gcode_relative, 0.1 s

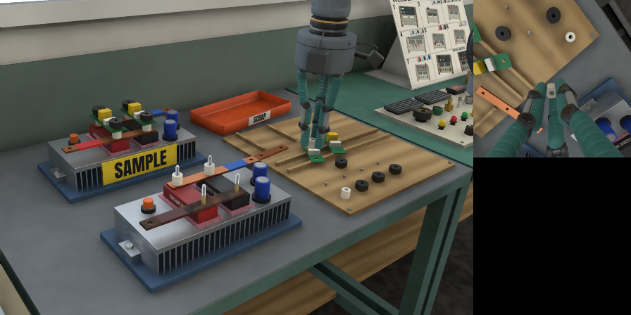R 160 -428 107, 1 1 -100, 0 100 1, 15. Camera 829 139 494, -58 -68 -45, -78 63 6

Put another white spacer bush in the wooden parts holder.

G91 G1 X-14.3 Y-3.2 Z-16.2 A0.0 B0.0 C0.0 S12.0
